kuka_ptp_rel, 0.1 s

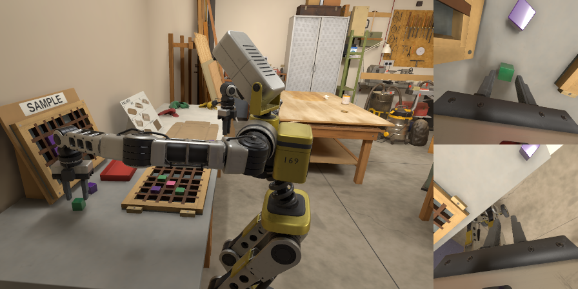R joints 93 94 -69 138 109 -106 60, 249 -331 131, -1 0 -100, -22 -97 0, 23. L joints 96 28 -104 44 -78 86 -55, 604 290 49, 0 0 -100, -94 -34 0, 43. Torso joints 355. Base. Camera -40 919 536, 24 -91 -35, -96 -27 3

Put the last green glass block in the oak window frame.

L: PTP_REL {A1 -0.58, A2 -0.14, A3 -0.02, A4 -0.25, A5 -0.10, A6 -0.52, A7 -0.10}
